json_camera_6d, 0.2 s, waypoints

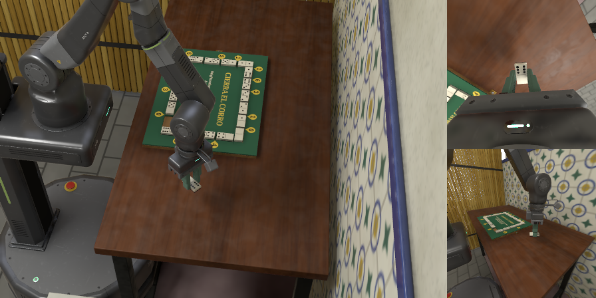R -83 85 1643, -1 66 75, -73 51 -46, 23. Base. Camera 1373, 1 -66 -75
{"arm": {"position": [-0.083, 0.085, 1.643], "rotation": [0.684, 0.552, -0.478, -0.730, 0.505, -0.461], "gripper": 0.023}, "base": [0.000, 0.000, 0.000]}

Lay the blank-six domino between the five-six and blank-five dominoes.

{"arm": {"position": [-0.098, 0.048, 1.674], "rotation": [0.568, 0.621, -0.540, -0.823, 0.417, -0.386], "gripper": 0.013}, "base": [0.000, 0.000, 0.000]}
